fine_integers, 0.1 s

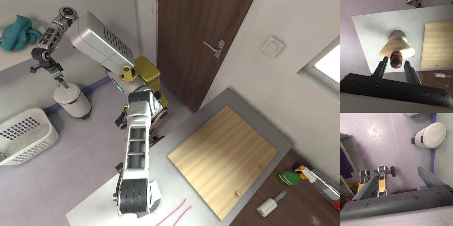R 327 -331 962, 0 0 -100, 0 -100 0, 110. L 333 523 1229, 3 2 -100, -95 32 -2, 44. Base. Camera 295 549 1827, -35 -30 -89, -75 66 8
32739,-33136,96196,31413,0,-1,11000,33294,52345,122920,-18107,25222,-57,4379,0,0,0

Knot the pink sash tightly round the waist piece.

32725,-33169,96186,31417,0,2,11000,33090,51972,125095,-19603,22466,93,4379,5,-4,-1
